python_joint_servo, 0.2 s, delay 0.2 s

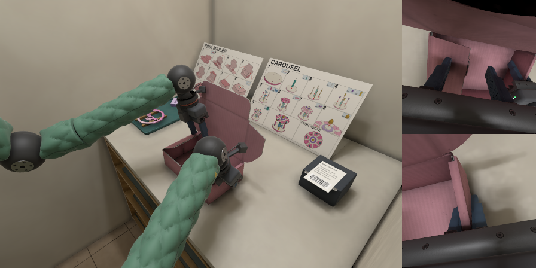R joints 17 4 -28 85 -1 -74 26, 806 -26 20, 46 2 -89, 5 -100 0, 9. L joints 22 10 -17 92 22 -97 22, 805 149 123, 17 -17 -97, 4 -98 18, 60. Torso joints 945. Base. Camera 429 -380 589, 48 66 -58, 80 -60 -3
right.servo_j([0.301, 0.064, -0.492, 1.491, -0.010, -1.293, 0.449])
right.gripper.move(0.009)
left.servo_j([0.383, 0.166, -0.289, 1.603, 0.387, -1.701, 0.388])
left.gripper.move(0.060)
torso.move(0.945)
base.move(0.000, 0.000, 0.000)

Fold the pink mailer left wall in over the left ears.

right.servo_j([0.292, 0.065, -0.496, 1.480, -0.025, -1.246, 0.460])
right.gripper.move(0.008)
left.servo_j([0.380, 0.150, -0.330, 1.546, 0.332, -1.655, 0.401])
torso.move(0.944)
